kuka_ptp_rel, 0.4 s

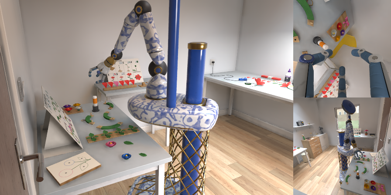R joints -19 9 -27 140 -13 -17 30, 529 -60 277, 74 -9 -67, 61 -34 72, 56, tips 0 -36 146, 31 18 146, -31 18 146. Torso joints 593. Base. Camera -292 1222 595, 31 -90 -30, -95 -33 0

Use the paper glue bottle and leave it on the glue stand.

PTP_REL {A1 4.56, A2 10.73, A3 0.53, A4 -0.62, A5 -3.85, A6 -8.74, A7 0.03}
GRIP(56.2)
